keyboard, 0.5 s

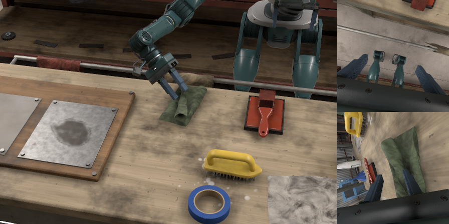R 11 986 1233, 60 61 -52, -60 77 22, 46. L 398 844 1403, 0 100 0, -98 0 22, 110. Camera 1902, -2 66 75, 100 2 0

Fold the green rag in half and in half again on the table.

R> a14 r30 w5 i2 j10
